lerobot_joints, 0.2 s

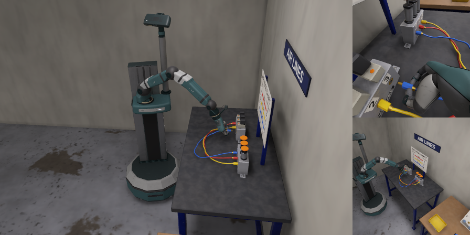R joints -52 50 76 25 84, 471 588 54, -27 63 -73, 85 -20 -49, 4, tips 18 32 107, 18 56 110, 6 45 62. Torso joints 620. Base. Camera 2039 145 1190, -85 4 -53, 8 100 -5
{"j1.pos": -52.2, "j2.pos": 49.9, "j3.pos": 76.3, "j4.pos": 24.6, "j5.pos": 84.3, "grip.pos": 4, "thumb_x.pos": 17.7, "thumb_y.pos": 31.7, "thumb_z.pos": 107.4, "index_x.pos": 18.3, "index_y.pos": 56.0, "index_z.pos": 109.6, "middle_x.pos": 6.3, "middle_y.pos": 44.9, "middle_z.pos": 62.3, "t1.pos": 620.1, "forward.pos": 0.0, "left.pos": 0.0, "turn_left.pos": 0.0}

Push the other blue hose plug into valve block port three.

{"j1.pos": -52.7, "j2.pos": 51.7, "j3.pos": 74.3, "j4.pos": 25.3, "j5.pos": 85.4, "grip.pos": 0, "thumb_x.pos": 18.7, "thumb_y.pos": 46.8, "thumb_z.pos": 97.4, "index_x.pos": 23.3, "index_y.pos": 34.0, "index_z.pos": 92.6, "middle_x.pos": 6.3, "middle_y.pos": 44.8, "middle_z.pos": 62.9, "t1.pos": 620.2, "forward.pos": 0.0, "left.pos": 0.0, "turn_left.pos": 0.0}
